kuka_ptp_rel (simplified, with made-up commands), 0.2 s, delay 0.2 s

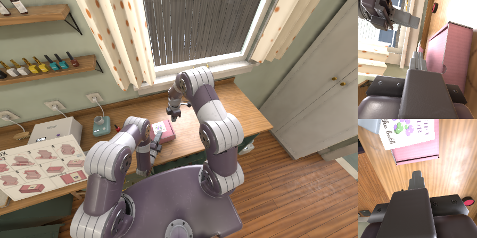R joints -5 30 29 85 7 37 -94, 475 -137 140, -2 7 -100, 100 6 -2, 0. L joints -29 55 48 102 -5 -114 -90, 413 -27 123, 83 -55 -4, -6 -1 -100, 0. Torso joints 809. Base. Camera 13 -23 815, 55 -18 -81, -31 -95 0

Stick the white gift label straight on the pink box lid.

R: PTP_REL {A1 0.04, A2 0.81, A3 -0.29, A4 -0.92, A5 -0.05, A6 0.46, A7 0.03}
R: GRIP(0.1)
L: PTP_REL {A1 0.08, A2 -0.24, A3 0.44, A4 -0.56, A5 -0.08, A6 0.41, A7 0.03}
L: GRIP(0.0)
